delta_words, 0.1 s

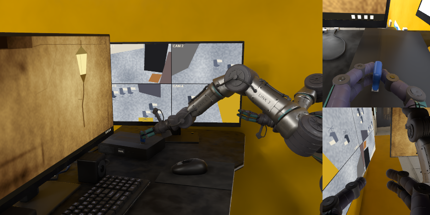R 277 259 1113, -92 -26 30, -31 0 -95, 22, tips 0 -17 96, 8 16 97, -8 16 97. L -66 333 1100, -84 43 33, 37 2 93, 2, tips 0 8 95, 8 -5 96, -8 -6 96. Camera 413, 0 21 98, 100 1 0

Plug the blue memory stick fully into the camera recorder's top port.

R left 1 tipaway 0 open 1t500500500i500500500m500500500 L down 8 tipright 1 close 2t500475482i500524483m500523484
